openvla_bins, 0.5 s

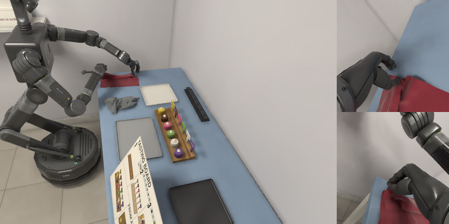R -518 -294 1655, -14 34 93, -10 -94 33, 0, tips 17 43 124, 24 49 125, 6 47 125, -10 43 56, -22 42 51. L -267 -318 1750, -3 71 71, -45 62 -64, 32, tips 15 -23 125, 24 -70 125, 6 -70 126, -10 -40 64, -22 -39 59. Base. Camera 1770, 7 -75 -66

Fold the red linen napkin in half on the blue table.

128 128 128 128 128 128 0 128 128 128 128 128 128 128 128 128 128 128 128 128 128 128 128 116 121 128 128 128 81 128 128 128 128 128 128 128 128 128 128 128 129 128 128 128 128 128 128
